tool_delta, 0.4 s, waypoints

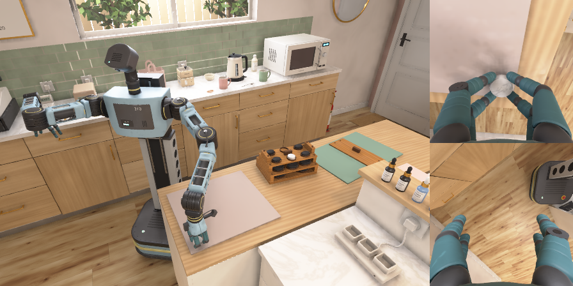R -1013 735 1305, 0 100 0, 99 0 -15, 112, tips 19 -66 131, 19 66 131, -19 66 131, -19 -66 131. L -102 883 655, 0 100 0, 49 0 -87, 15, tips 19 15 129, 19 -16 130, -19 -16 129, -19 17 130. Base. Camera 916, -2 54 84, 100 4 0

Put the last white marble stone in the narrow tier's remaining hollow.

R500499500500500500500 L554484450500500487485t499490497i500518492m500517493r500480492 B500500500
